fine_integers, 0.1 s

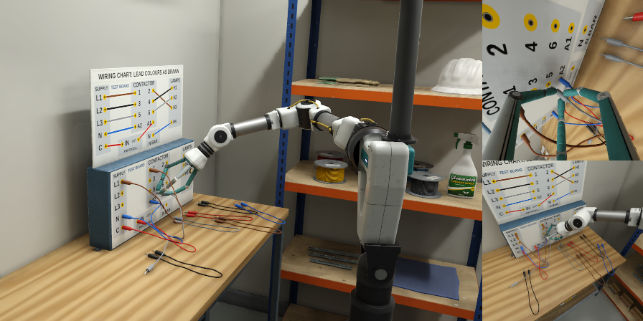R 709 -351 994, 65 26 -71, -73 48 -50, 15, tips 0 -21 200, 10 2 196, -10 2 196. Base. Camera 269 1229 1525, 10 -97 -24, -99 -11 5
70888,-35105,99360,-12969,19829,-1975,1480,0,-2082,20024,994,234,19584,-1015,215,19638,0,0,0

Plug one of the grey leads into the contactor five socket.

71416,-35205,99375,-12495,19953,-2337,0,0,-2079,20029,-610,92,19025,670,81,19065,-19,5,-2
